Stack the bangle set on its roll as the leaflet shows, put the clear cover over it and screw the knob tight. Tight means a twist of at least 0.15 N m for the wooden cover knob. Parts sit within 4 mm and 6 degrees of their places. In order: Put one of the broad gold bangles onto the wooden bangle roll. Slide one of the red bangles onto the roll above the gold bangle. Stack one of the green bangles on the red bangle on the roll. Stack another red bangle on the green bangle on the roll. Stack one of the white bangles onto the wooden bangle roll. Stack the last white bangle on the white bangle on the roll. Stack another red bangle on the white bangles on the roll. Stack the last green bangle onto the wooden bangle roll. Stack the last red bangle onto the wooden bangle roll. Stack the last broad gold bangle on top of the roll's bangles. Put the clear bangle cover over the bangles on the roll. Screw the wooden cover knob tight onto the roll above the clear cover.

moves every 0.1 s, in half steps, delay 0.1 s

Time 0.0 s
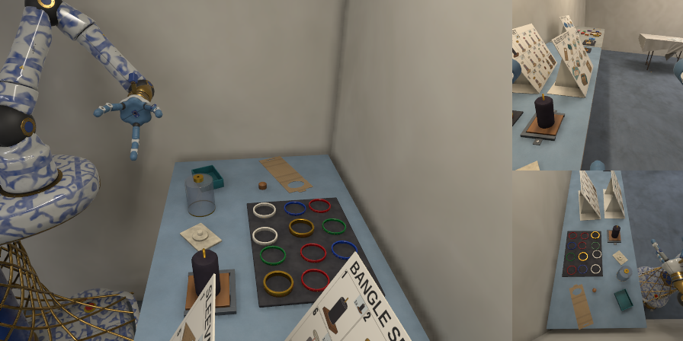C529 R417589462514506401410542490142t500418647i571541647m429541647e354524521

hold
B502498498
B508492492
B516484483
B524476475
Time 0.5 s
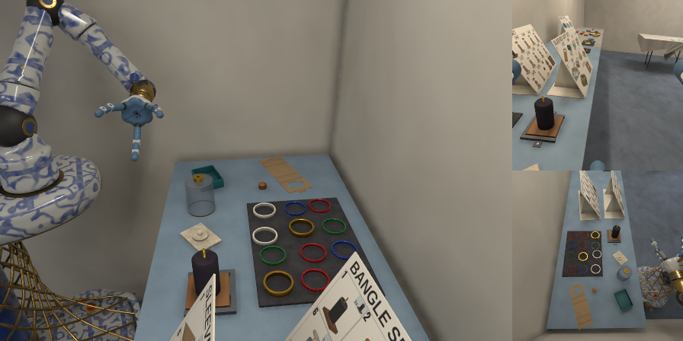C529 R420588460513506401410542491142t500418647i571541647m429541647e356524520

B530469468
B535463463
B539458458
B541456456
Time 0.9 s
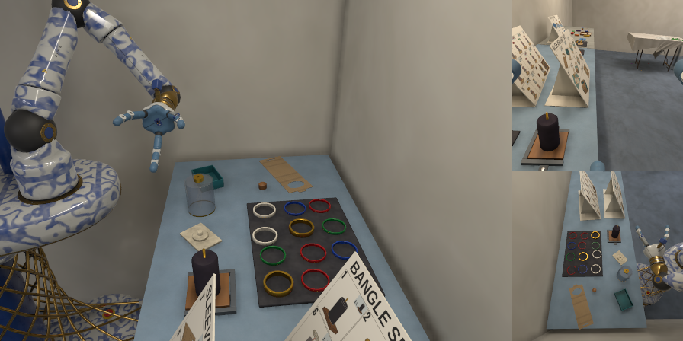C529 R440589441502506400409542501142t500418647i571541647m429541647e385524507

B542455454
B541456455
B539458458
B536462462
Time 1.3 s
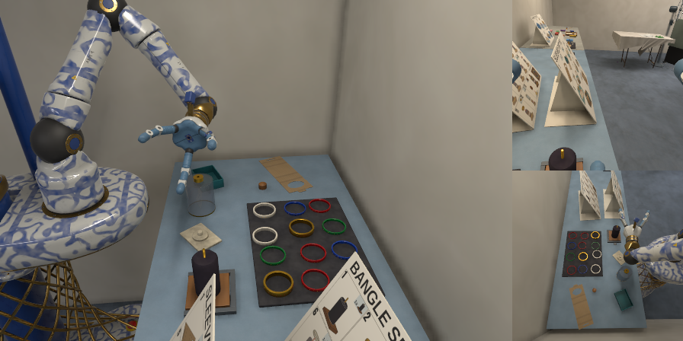C529 R460589416488507401410542513142t500418647i571541647m429541647e414524489

B531468467
B525475473
B517482482
B509490490
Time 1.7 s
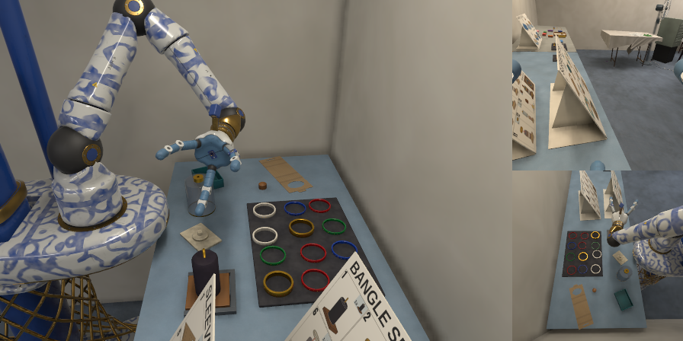C529 R470589401481507402411542520142t500418647i571541647m429541647e428524478

hold
hold
hold
hold
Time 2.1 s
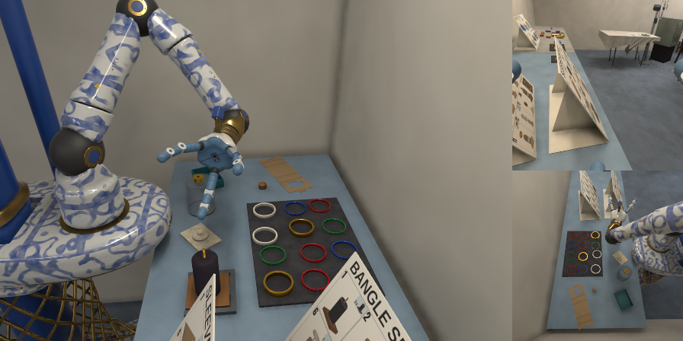C529 R471589399480506402412542521142t500418647i571541647m429541647e431524475

hold
R501504502501500497500
R506514503504502486500
R514528508508506473500e514502492
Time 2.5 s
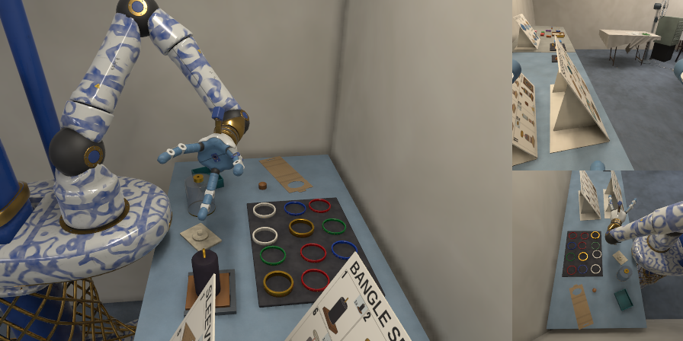C529 R472590399480508402413545522142t500418647i571541647m429541647e432525475

R522544515513510457500e522502486
R529560520516514443500e529504482
R534572529520520432500e532504480
R543582540524528423500e536506473
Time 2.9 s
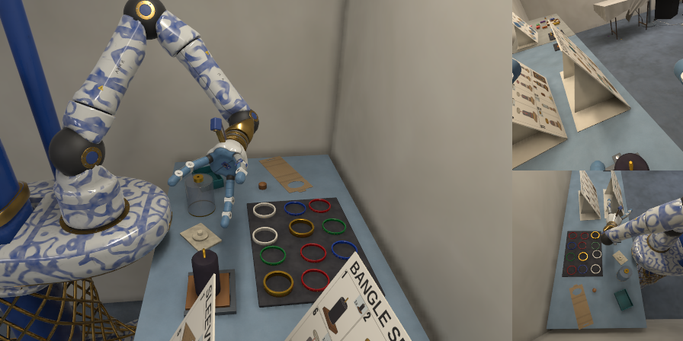C529 R477602403477527406439571535142t500418647i571541647m429541647e438526472

R551590552528540414500e539506467
R559592561531550407500e540504462
R565590572535562405500e540504457
R571582582536572407500e540504453
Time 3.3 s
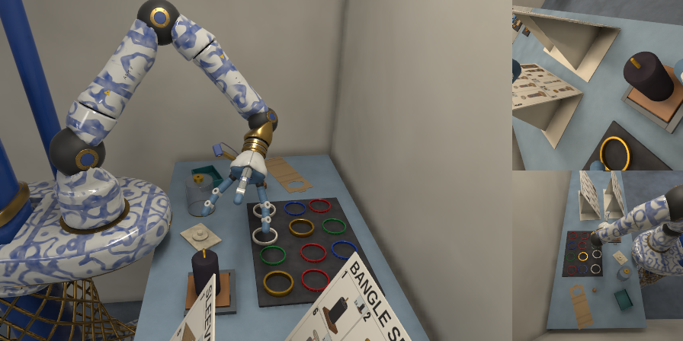C529 R489623417476560424510580560142t500418647i571541647m429541647e447528465

R577568590537582413500e538504449
R585554595540588419500e534504447
R586538594540592428500e529502445
R586518590541592438500e525502445
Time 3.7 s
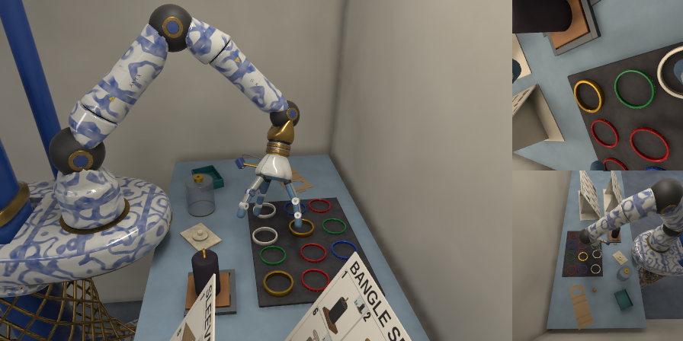C529 R506636437482588457581538544142t500418647i571541647m429541647e455530455

R585502579541588450500e522502449
R579490568540582460500e518502454
R569484555535570469500e513500458
R557480541529556477500e510500465
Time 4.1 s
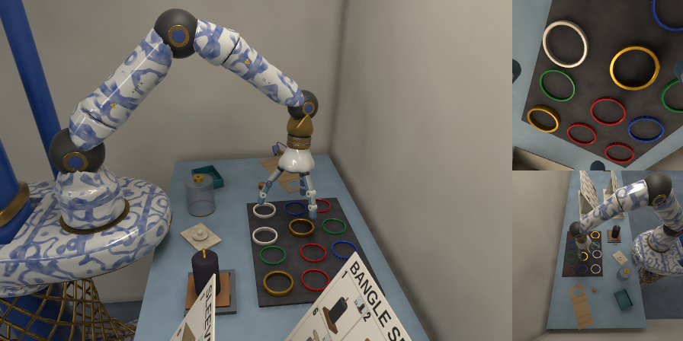C529 R523635453494599488600505493142t500418647i571541647m429541647e459531446

R542482530522540486500e507500476
R525488516514524492500
R510496506507510496500
hold
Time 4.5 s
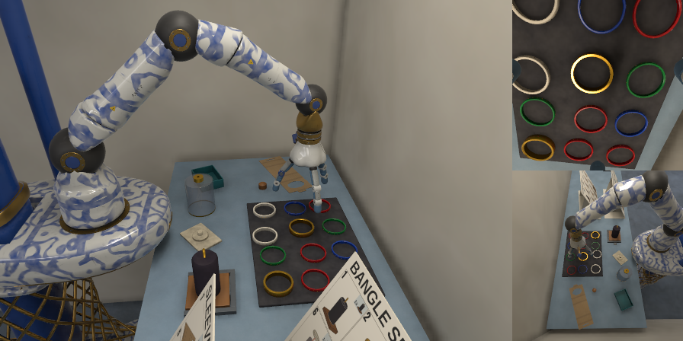C529 R529633458500600500596500473142t500418647i571541647m429541647e460531443

hold
R496516497t500502500i498499500m502499500
R494538497t500508500i493496500m507496500
R493560495t500512500i490494500m510494500
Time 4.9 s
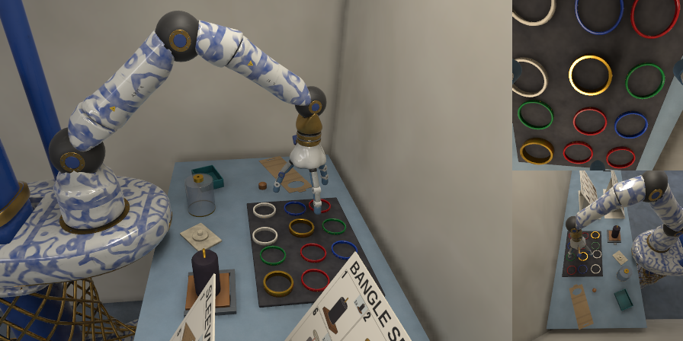C529 R529637457500600500596500473140t500422647i568539647m432539647e461532443

R492570493500502500500t500511500i491495500m509495500
R492564493t500508500i491495500m509495500
R493546495t500506500i491495500m509495500
R496522497t500505500i491495500m509495500
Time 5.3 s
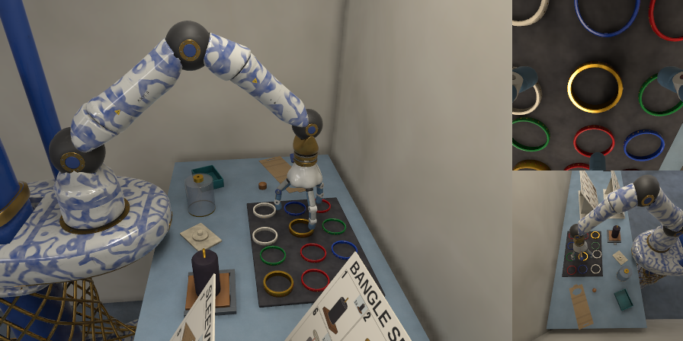C529 R527649456500600500596500472116t500434647i557533647m443533647e464536444

Rt500505500i491495500m509495500
Rt500507500i491495500m509495500
Rt500508500i497498500m503498500
Rt500508500i497498500m503498500
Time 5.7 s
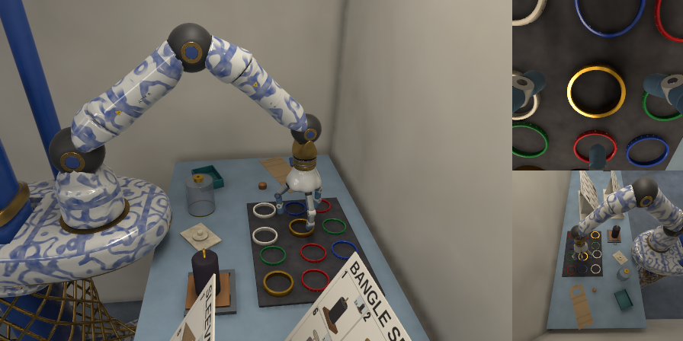C529 R527650456500600500596500472092t500443647i546527647m454527647e465537444

R500500500t500497500
R500514500t500499500i492496499m508496499
R501536497t500500499i498499500m502499500
R501544497t500506500
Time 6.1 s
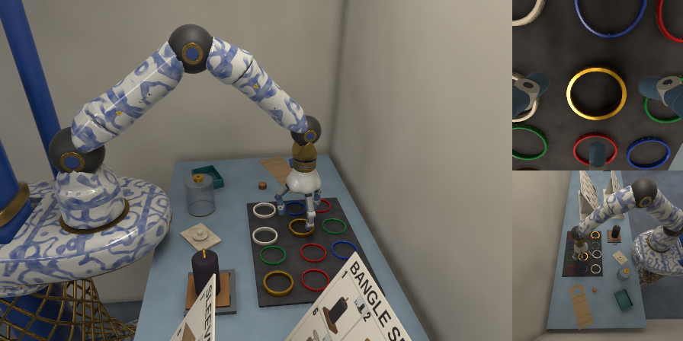C529 R527653456500600500596500472086t500443647i542524647m458524647e465538444

R499538498t500505500
R500526500t500505500
R500522500t500502500i497498500m503498500
R500514500t500505500i492495499m508495499
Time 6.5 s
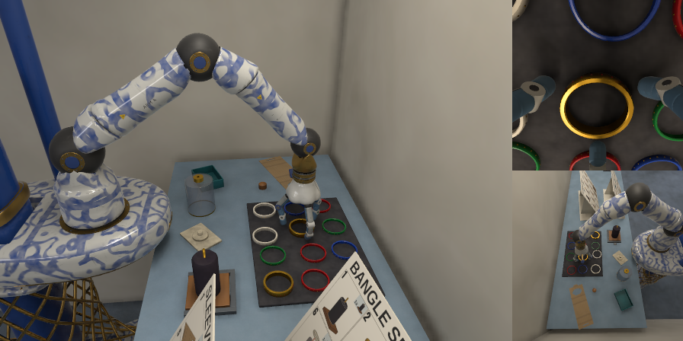C529 R527660456500600500596500472083t500449647i543525647m457525647e468542444

Rt500501500i500500499m500500499
Ri503502500
R500502500m496503500
Ri502501500
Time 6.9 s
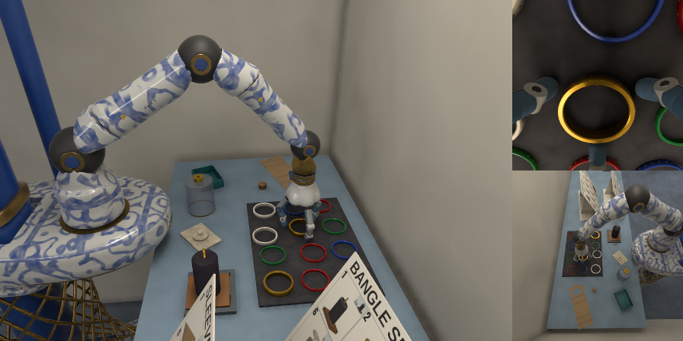C529 R527661456500600500596500472079t500451647i541524646m459524646e469543444

R500504500
R500506500m499500500
R500508500
Rt500499500i502501501
Rm499500501
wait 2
Ri501501500m500500501
R499506498t500502500i497498500m503498500
R499504498t500506499i492496499m508495499
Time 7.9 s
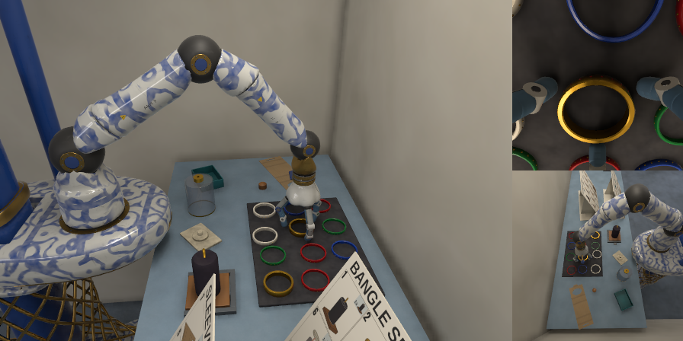C529 R527661456500600500596500472081t500451646i542524647m458524647e469543445

hold
Rt500507499i492496499m508496499
Rt500506500i493496500m506497500
Rt500506500m506496499
Rt500506500i494496499m507496499
hold
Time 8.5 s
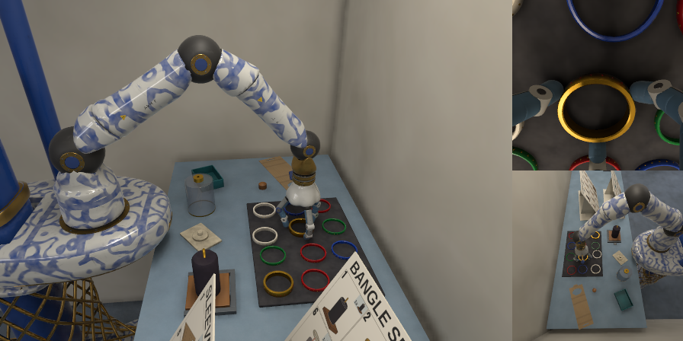C529 R527661456500600500596500472067t500457646i535521646m464521646e469543444

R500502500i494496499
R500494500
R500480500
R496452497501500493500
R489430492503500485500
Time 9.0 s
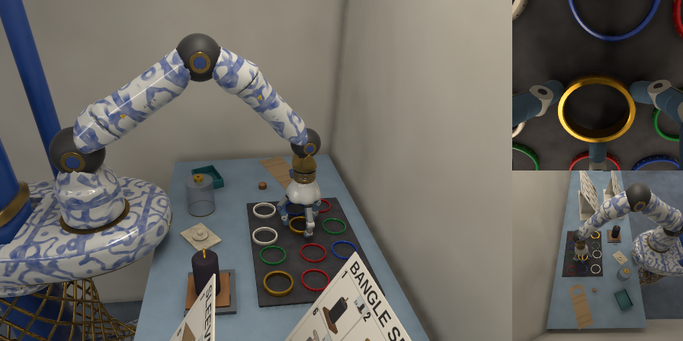C529 R527659456500600500596500472067t500457646i535521646m465521646e468542444

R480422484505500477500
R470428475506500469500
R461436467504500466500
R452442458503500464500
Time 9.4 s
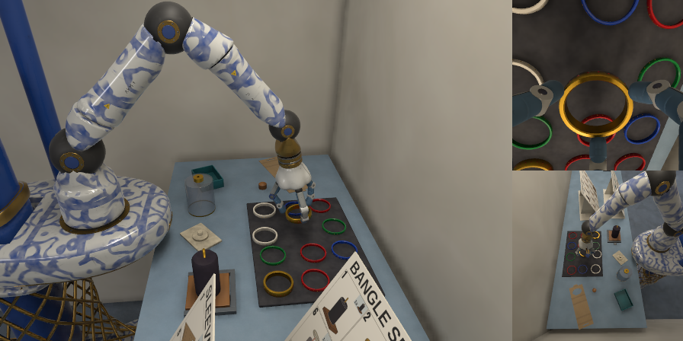C529 R523643452520598504594482472061t500460646i533519646m467519646e456527441

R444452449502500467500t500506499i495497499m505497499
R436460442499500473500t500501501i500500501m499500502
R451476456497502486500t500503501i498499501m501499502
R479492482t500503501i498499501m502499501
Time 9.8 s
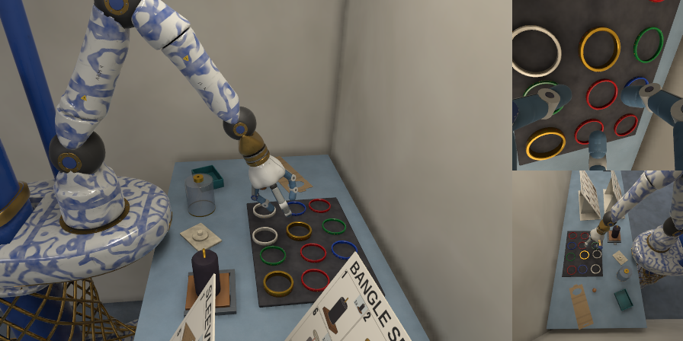C529 R511633440542591504588461471052t500464646i529517646m471517646e435512433

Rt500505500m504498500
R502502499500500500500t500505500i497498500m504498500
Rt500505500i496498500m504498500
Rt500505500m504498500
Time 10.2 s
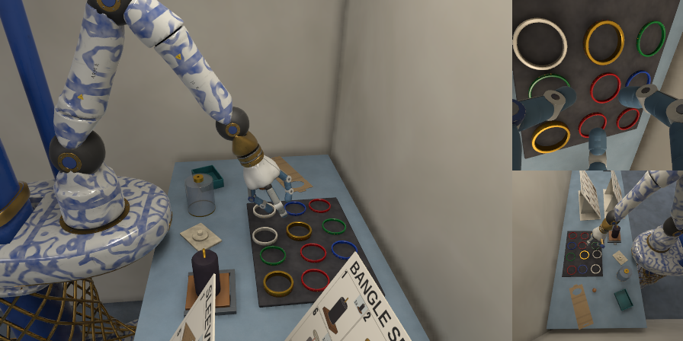C529 R510633440542591504587461471043t500470646i526515646m475515646e435512433

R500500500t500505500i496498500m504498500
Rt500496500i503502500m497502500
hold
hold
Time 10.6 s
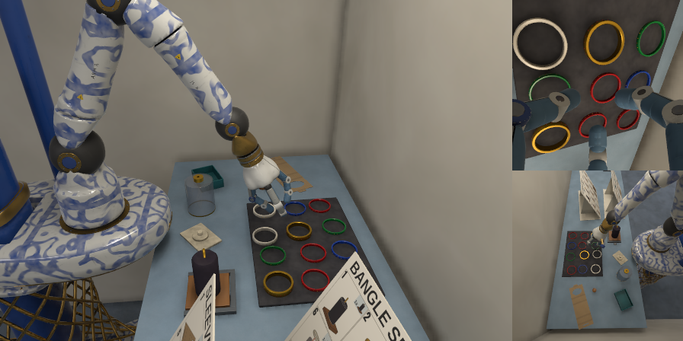C529 R510633440542591504587461471040t500472647i524514646m476514646e435512433

Rm498501500
hold
hold
R512512509502504504500t500494500i505503500m495503500
R523526517503510510500t500489500i510506500m490506500
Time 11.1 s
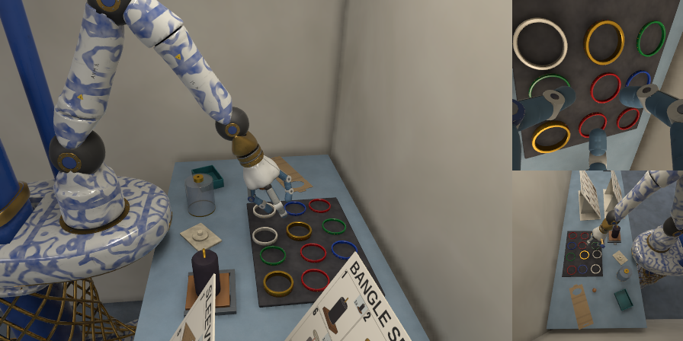C529 R511634440541591504587462470049t500467647i528516646m472516647e436513434

R528530521505518518500t500485500i514508500m486508500
R527528519507524521500t500488500i511506500m489506500
R526526518506526524500
R525526516506526524500
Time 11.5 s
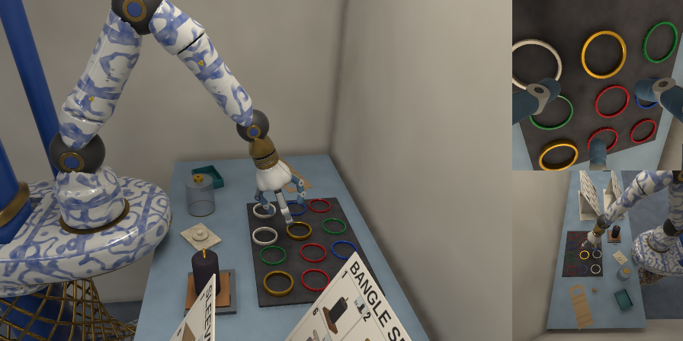C529 R516640444529596502587474457078t500453647i540523646m460523647e443517438

R523526517505526525500
R523526517504528523500
R526526518502528524500
R526528518501526522500
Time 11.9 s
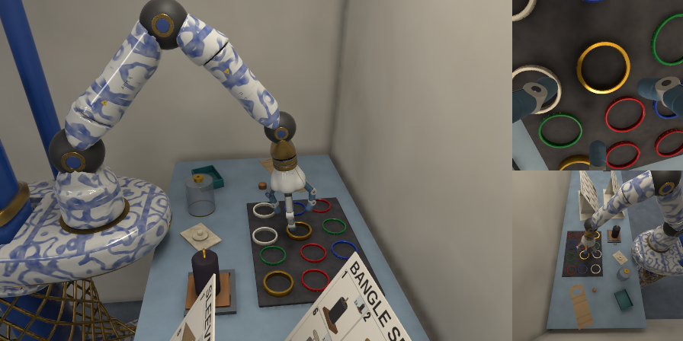C529 R520645448512599501579491440081t500451647i542524646m458524647e454525443

R526530518501520518500
R523528517500514512500
R515516510
R505506504500502500500
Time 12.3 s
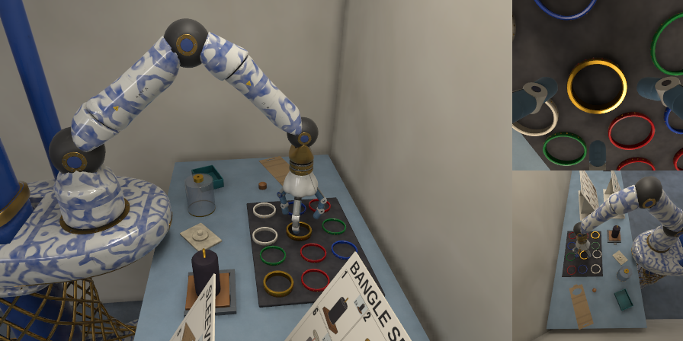C529 R525651452500600500571500430081t500451647i542524646m458524647e463535447

hold
R500498500
R500502500t500501500i499500500m501499500
R498516501m501500500
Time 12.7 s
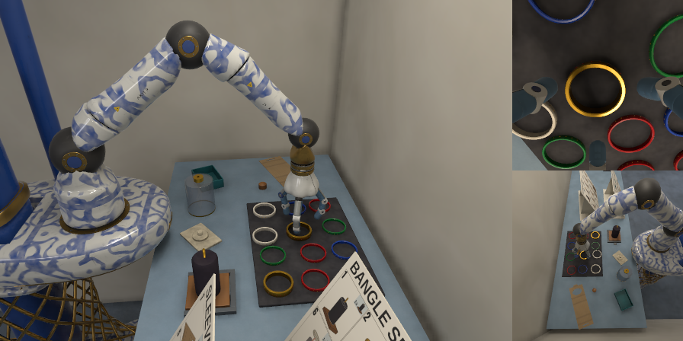C529 R525651452500600500571500430080t500451647i542524646m458524647e463536447

R496532502
R496540502t500501500
R496538500
R497530499
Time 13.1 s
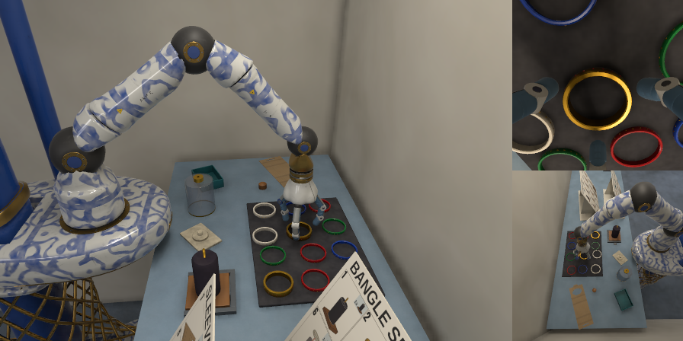C529 R525658452500600500571500430079t500452647i541524646m459524647e465539448

R500520500
R500510500
hold
Rt500503500i498498500m502498500
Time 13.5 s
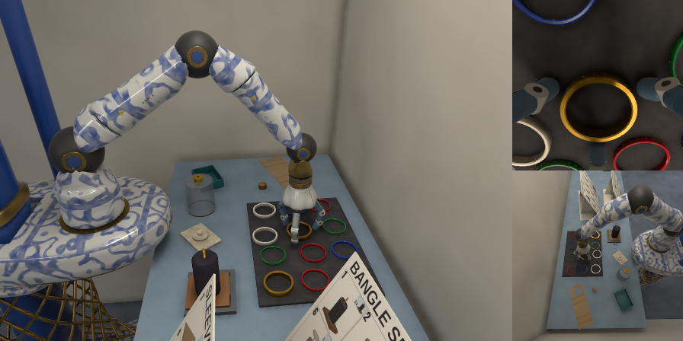C529 R525661452500600500571500430079t500452647i541524646m459524646e467541448

Rt500505500i496497500m504497500
Ri496497500
Rt500505500i496498500m504497500
Rt500505500i496498500m504497500
Rt500505500i496498500
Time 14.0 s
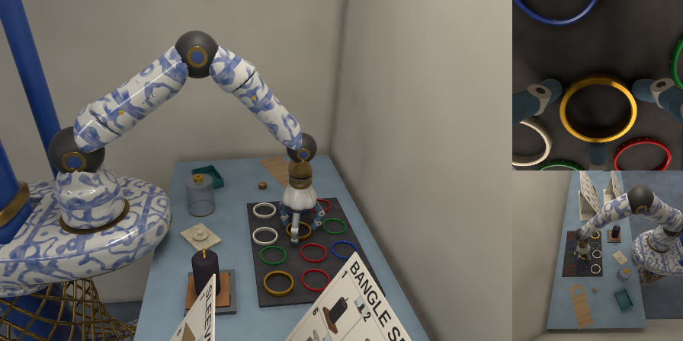C529 R525661452500600500571500430072t500455647i538521646m461523646e467542448

Rt500505500i496498500m504497500
Rt500501500i499499500m501499500
Rt500504499i495497499m505497499
Rt500506499i493496498m507495499
Ri492496498m508495499
Rt500506499i493496499
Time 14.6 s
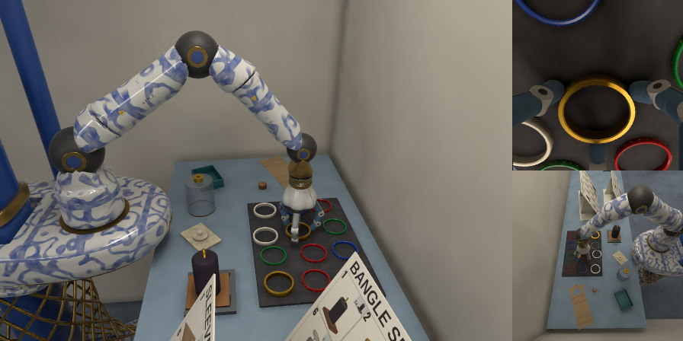C529 R525661452500600500571500430067t500458646i535520646m463522646e467542448

hold
hold
R500494500
R500480500
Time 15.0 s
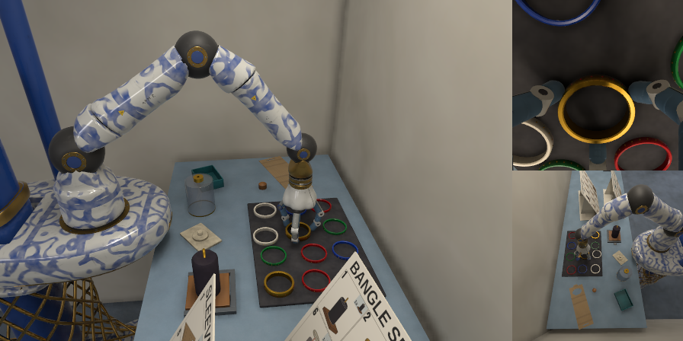C529 R525661452500600500571500430067t500458646i535520646m463521646e467541448

R496454497501500493500
R490432494502498487500
R481422486504494477500
R471426477503492469500
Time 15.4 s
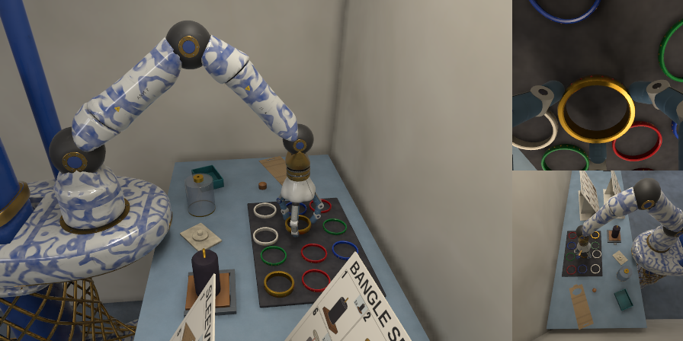C529 R524653452505600501571497430067t500458646i535520646m463521646e462535447

R462436468501490465500
R455444461499488466500
R448454456496486468500
R441460448493486472500
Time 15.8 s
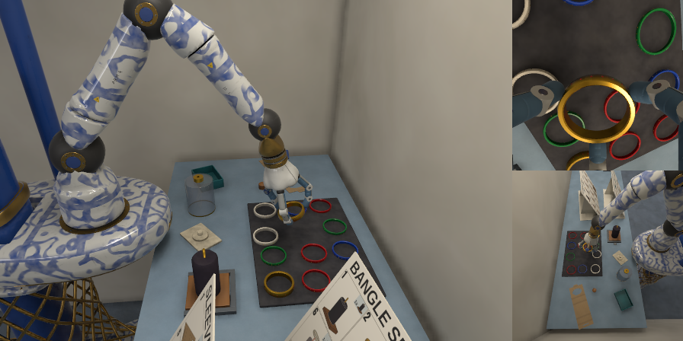C529 R517639445529596504574480435067t500458646i535520646m463521646e445518440

R433466441490484485500
R427470433486482499500
R424474428484482513500
R424476428485482522500
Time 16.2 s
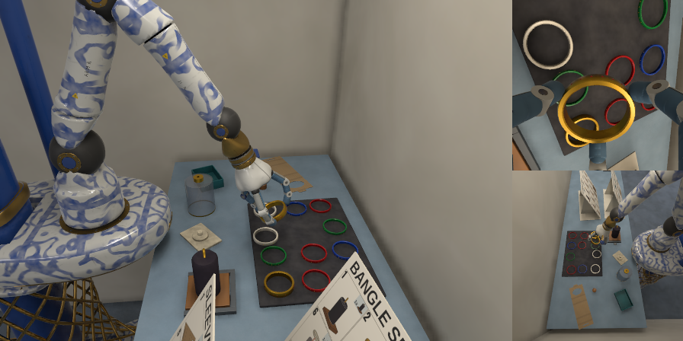C529 R504631433541591502577466446067t500458646i535520646m463521646e429510432

R431478433487482530500
R438480438492484534500
R441480439495486537500
R440480437497484536500
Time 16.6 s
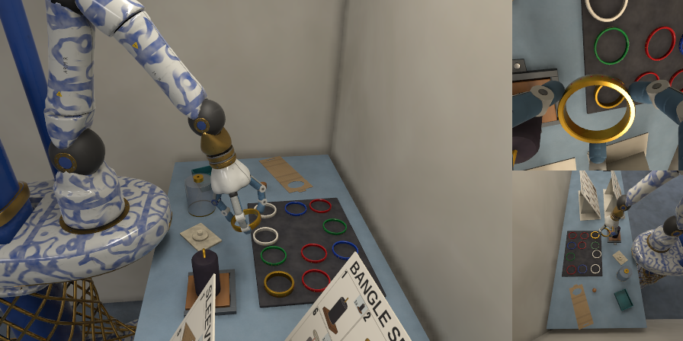C529 R487626418521598498590480461067t500458646i535520646m463521646e418506428

R431482433500486532500
R428486432502488524500
R437506439502492515500
R455528456500496509500
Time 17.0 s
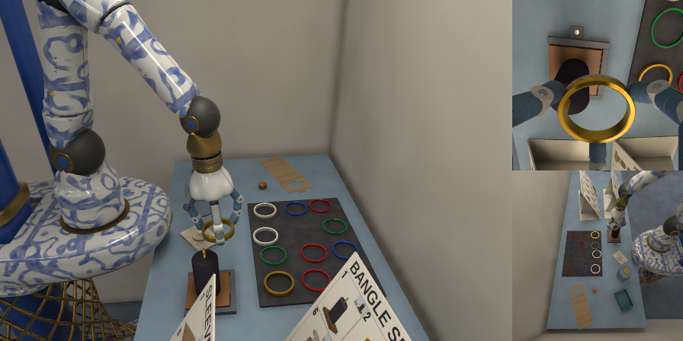C529 R474623406504600500595496470067t500458646i535520646m463521646e415506426

R478536476
R491528491
R497516499
hold
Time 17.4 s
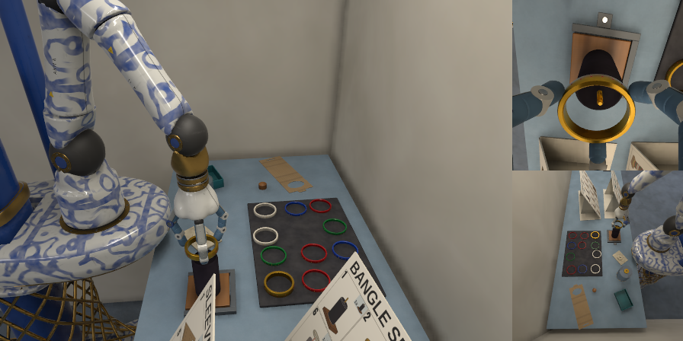C529 R468629400501600500596500472067t500458646i535520646m463521646e418507424

hold
hold
R504506503
R507514505
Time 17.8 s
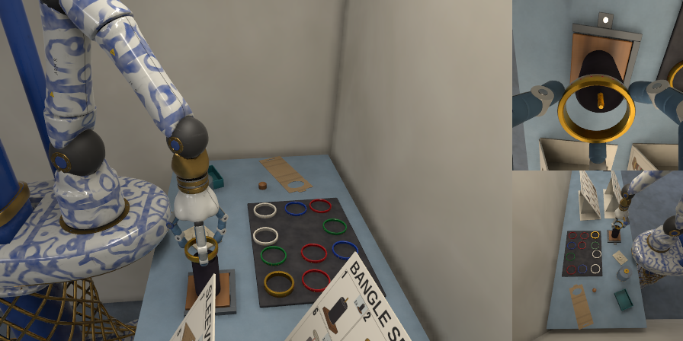C529 R468630400500600500596500472067t500458646i535520646m463521646e419507423

R507520505
R502518504
R500512500
hold
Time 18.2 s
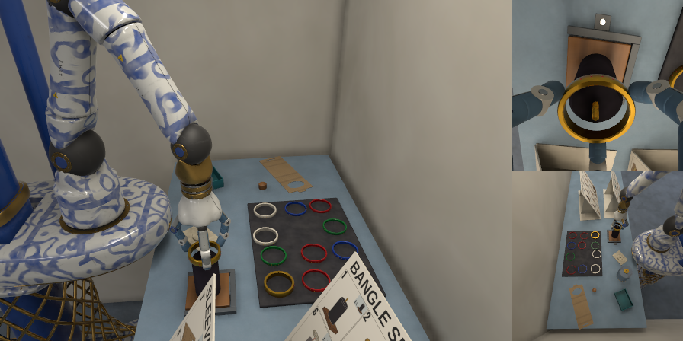C529 R469634401500600500596500471067t500458646i535520646m463521646e422508423

hold
hold
R498506501
R498516501
R498524501
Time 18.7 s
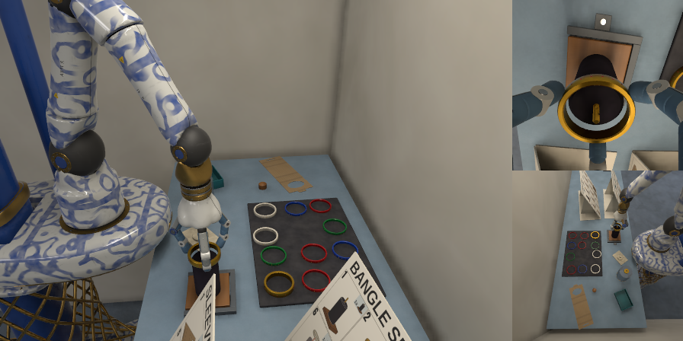C529 R468635401500600500596500472067t500458646i535520646m463521646e423508423

R498530501
R500540500
R500550500
R500556500
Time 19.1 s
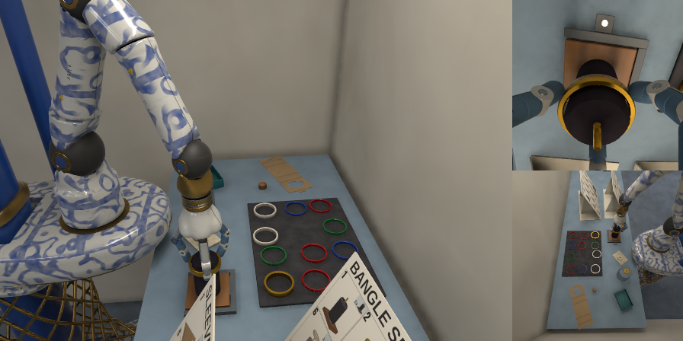C529 R468643401500600500596500472067t500458646i535520646m463521646e429510421

R500554500
R500544500
R500532500t500504500i495497499m505497499
R500516500t500501500i498499500m502499500
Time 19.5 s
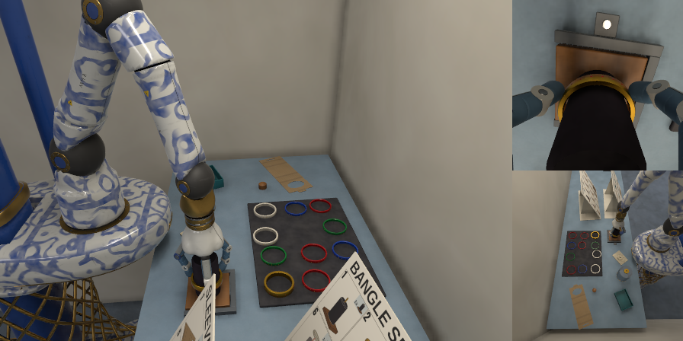C529 R468653401500600500596500472067t500458646i535520646m463521646e439515417

Rt500499500i501500500m499500500
Rt500499500i501501500m499501500
Rt500498500i502501500m498501500
Rt500498500i502501500m498501500
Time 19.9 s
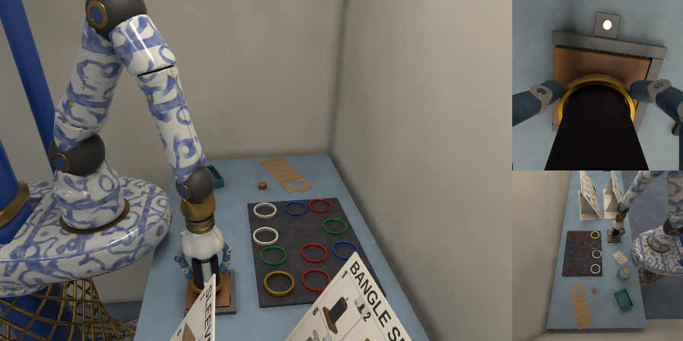C529 R468654401500600500596500471070t500456647i536521647m462522646e441517416

Rt500497500i505503500m497502500
Rm498501500
Ri503502500
Rt500499500
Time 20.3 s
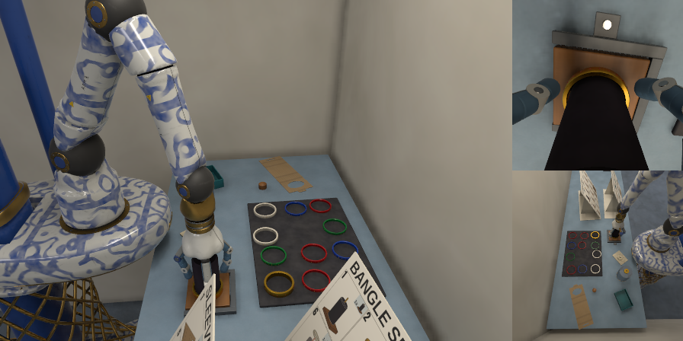C529 R468654401500600500596500471077t500453647i541523647m460523646e441517416

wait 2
R500486500
R500470500
R498444501
R500420500
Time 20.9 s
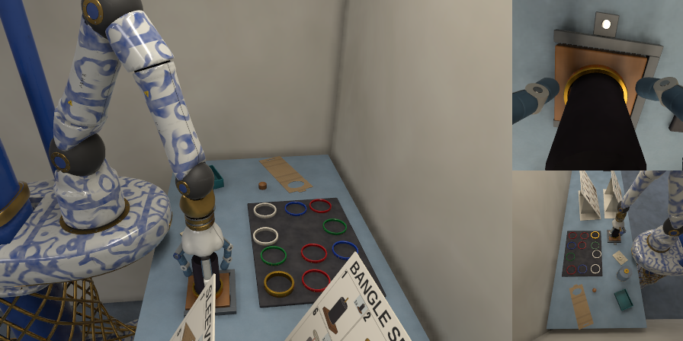C529 R469651401500600500596500472078t500453647i541523647m460523646e438515417

R503400501
R513396507500500500500
R542416522499502494500
R570448539497502486500
